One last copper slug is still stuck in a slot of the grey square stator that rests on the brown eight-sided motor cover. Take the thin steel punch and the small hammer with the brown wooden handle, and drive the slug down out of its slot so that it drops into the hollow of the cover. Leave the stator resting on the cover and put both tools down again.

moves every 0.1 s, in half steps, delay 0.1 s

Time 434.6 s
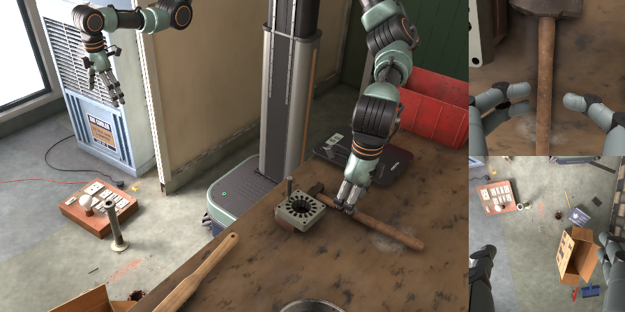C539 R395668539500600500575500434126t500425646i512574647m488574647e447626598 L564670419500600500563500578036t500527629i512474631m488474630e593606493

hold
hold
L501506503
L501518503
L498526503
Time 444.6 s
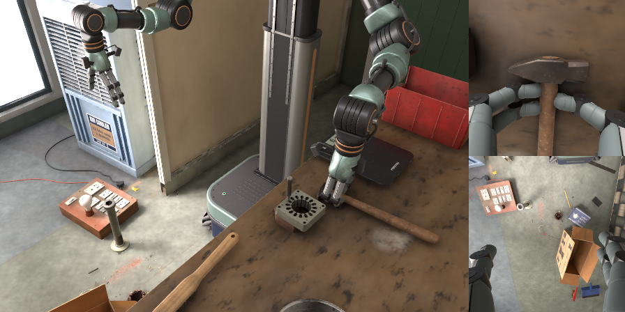C539 R395668539500600500575500434126t500425646i512574647m488574647e447626597 L559678431500600500560500580011t500516628i512487630m488487630e597610501

hold
hold
L501500503
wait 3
L501494503
L501484503
L502464504
L501446506498500499500
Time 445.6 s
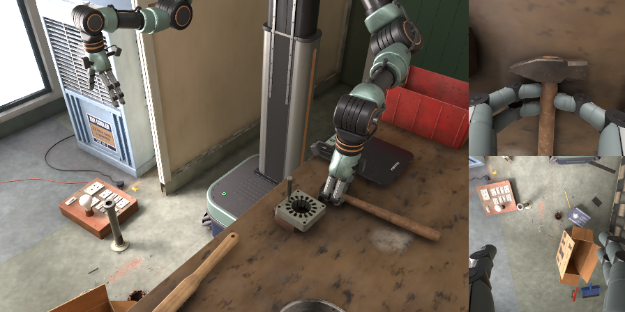C539 R395668539500600500575500434126t500425646i512574647m488574647e447626597 L559675431500600500560500580011t500516629i512487630m488488630e599609501

L500424504497504498500
L497416505494508494500
L493426500486514489500
L488440497480518483500
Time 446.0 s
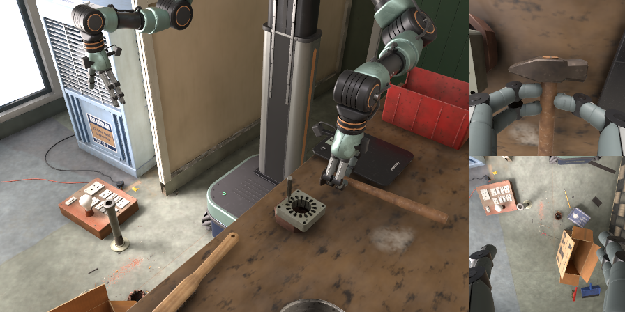C539 R395668539500600500575500434126t500425646i512574647m488574647e447626598 L558661431504600495564501576011t500516629i512487630m488488630e604603498

L485450493476520482500
L484450492474520481500
L485448493474520481500
L484446495473520483500
